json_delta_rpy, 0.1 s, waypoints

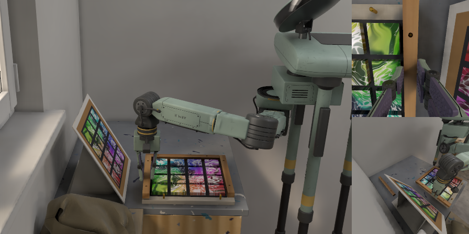R 671 190 56, 0 0 -100, 100 1 0, 21. Base. Camera 615 1656 847, -2 -93 -37, -100 1 3

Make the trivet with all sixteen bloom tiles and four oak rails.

{"arm": {"position": {"x": 0.0, "y": 0.1, "z": -3.3}, "rotation": {"roll": 0.0, "pitch": -0.2, "yaw": 0.8}, "grip": 0.00}, "base": {"forward": 0.3, "left": -0.2, "turn_left": 0.0}}
